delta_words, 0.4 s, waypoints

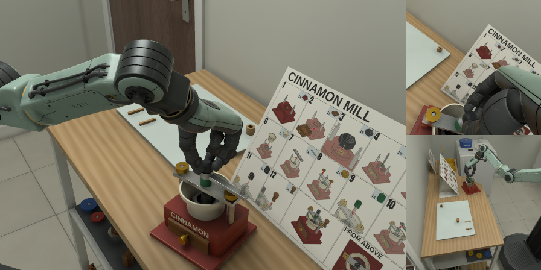R 5 488 646, -1 100 4, 81 -1 58, 12, tips 19 39 149, 31 70 151, 8 69 149, -13 52 68. Base. Camera 668, 0 55 83, 100 0 0

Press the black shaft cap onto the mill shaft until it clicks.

R down 12 tipaway 0 close 12t504529489i497483493m499490496r500500500 B500500500
